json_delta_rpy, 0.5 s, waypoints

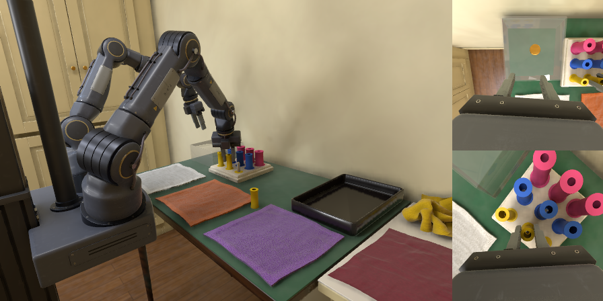R 566 8 74, 24 24 -94, 70 -71 0, 25. L 595 256 178, 26 -2 -97, -9 -100 0, 53. Base. Camera -96 -868 412, 57 77 -27, 79 -61 -7

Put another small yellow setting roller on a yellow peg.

{"right": {"position": {"x": 0.2, "y": 0.1, "z": 0.2}, "grip": 0.37}, "left": {"position": {"x": 0.2, "y": -0.1, "z": 0.0}}, "base": {"forward": -0.1, "left": -0.1, "turn_left": 0.0}}
